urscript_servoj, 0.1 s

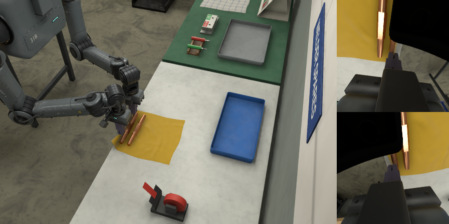R joints -3 -5 -20 104 -21 -104 -49, 377 -64 907, 0 1 -100, 100 0 0, 1. L joints -2 -3 -24 104 -13 -104 -54, 378 60 907, -1 0 -100, -100 0 1, 2. Torso joints 556. Base. Camera 877 -824 1976, -24 64 -73, 94 35 -1
servoj([-0.0488, -0.0835, -0.3511, 1.8230, -0.3687, -1.8204, -0.8627]) # right
rq_move(252) # right
servoj([-0.0318, -0.0517, -0.4113, 1.8179, -0.2264, -1.8190, -0.9447]) # left
rq_move(250) # left
set_torso([0.556])
set_base([0.000, 0.000, 0.0000])

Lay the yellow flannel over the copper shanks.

servoj([0.0051, -0.1016, -0.3309, 1.7765, -0.3667, -1.8304, -0.8805]) # right
rq_move(255) # right
servoj([0.0196, -0.0721, -0.3909, 1.7720, -0.2278, -1.8279, -0.9613]) # left
rq_move(254) # left
